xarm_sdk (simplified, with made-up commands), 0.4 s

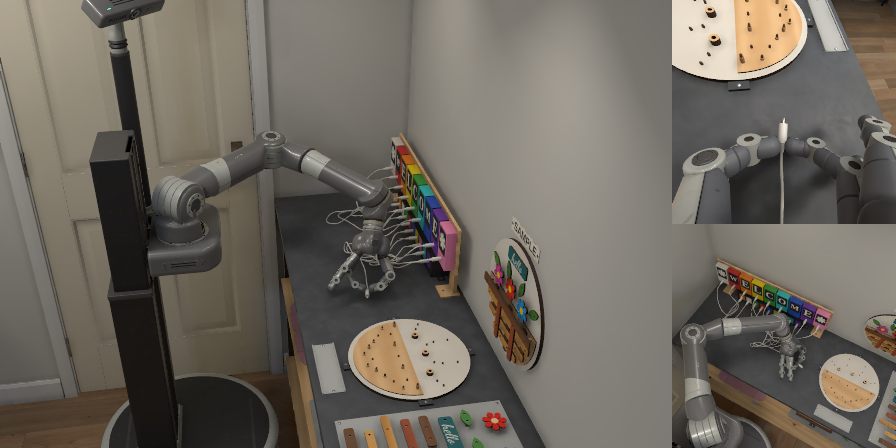R 575 -154 885, -20 -57 -79, -97 20 10, 4, tips 0 -16 158, 30 103 173, 0 11 161, -30 106 171. Base. Camera 215 -1890 2144, 13 85 -50, 99 -16 -1
arm.set_servo_cartesian([574.9, -154.5, 885.5, 172.5, -36.7, -97.0])
arm.set_gripper_position(21)
arm.move_thumb(0.0, -16.3, 158.4)
arm.move_index(30.3, 103.1, 172.7)
arm.move_middle(0.0, 10.8, 160.8)
arm.move_ring(-30.3, 106.0, 171.3)
base.move(0.0, 0.0, 0.0)

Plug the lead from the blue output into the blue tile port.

arm.set_servo_cartesian([575.1, -154.4, 886.9, 172.5, -36.8, -97.0])
arm.set_gripper_position(0)
arm.move_thumb(0.0, -7.2, 152.3)
arm.move_index(30.3, 97.5, 175.4)
arm.move_middle(0.0, -4.1, 151.7)
arm.move_ring(-30.3, 101.8, 173.3)
base.move(0.1, 0.0, 0.0)
